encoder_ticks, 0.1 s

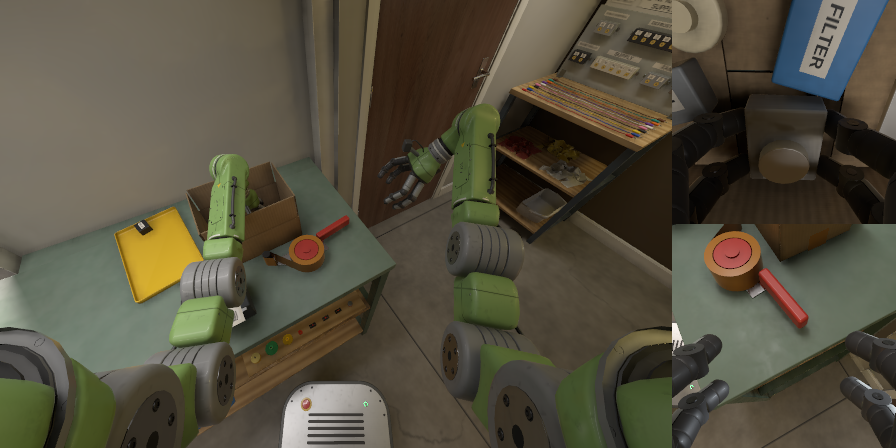R joints 12 30 59 20 105 -151 63, 617 -152 1061, -3 64 -77, 100 5 0, 85, tips 19 -50 147, 18 50 146, -18 50 146, -18 -50 146. L joints 8 21 46 35 33 -113 -31, 650 298 889, 15 9 -98, -51 86 0, 45, tips 19 31 146, 18 -30 146, -18 -30 146, -18 30 146. Torso joints 715. Base. Head 0 52. Camera 110 0 1555, 61 0 -79, 0 -100 0
2186,2392,2721,2271,3245,335,2769,85,19,-50,147,18,50,146,-18,50,146,-18,-50,146,2143,2283,2571,2450,2426,764,1690,45,19,31,146,18,-30,146,-18,-30,146,-18,30,146,715,0,0,2048,2047,2640

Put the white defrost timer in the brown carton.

2186,2392,2721,2271,3245,335,2769,85,18,-50,146,18,51,146,-18,50,146,-18,-51,146,2144,2284,2569,2450,2424,766,1688,42,19,31,146,18,-30,146,-18,-30,146,-18,30,147,715,0,0,2048,2045,2640
